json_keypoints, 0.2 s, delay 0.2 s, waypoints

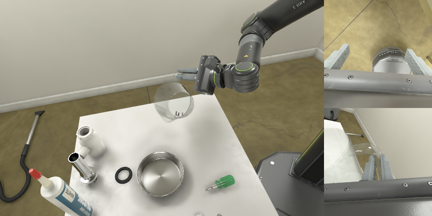R 279 -605 228, 3 -96 -27, -77 -19 60, 9. L 641 234 108, 0 0 -100, 0 -100 0, 110. Camera 734 -317 640, -52 -45 -73, -57 81 -9
{"right": {"points": [276.1, -490.0, 261.0, 290.8, -602.6, 219.7, 268.2, -608.2, 237.3]}, "left": {"points": [641.2, 233.3, 228.2, 641.0, 168.5, 108.0, 641.0, 298.5, 108.3]}}

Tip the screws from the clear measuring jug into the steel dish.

{"right": {"points": [391.5, -449.9, 251.5, 385.1, -566.9, 223.7, 375.8, -568.9, 241.2]}, "left": {"points": [641.2, 234.0, 227.9, 641.1, 169.1, 107.8, 641.1, 299.1, 107.9]}}
